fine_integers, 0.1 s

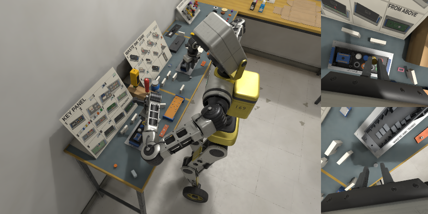R 243 -369 932, 0 -1 -100, -63 -78 0, 33. L 410 120 933, 33 -5 -94, -16 -99 0, 15. Base. Camera 121 806 1960, 17 -60 -78, -96 -29 2
24297,-36900,93152,29559,-10506,37,3332,41046,11997,93291,30596,-2501,5329,1539,0,0,0

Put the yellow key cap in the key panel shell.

24305,-36894,93158,29561,-10506,40,3332,41007,11983,92995,30588,-2525,5327,952,-1,1,-2
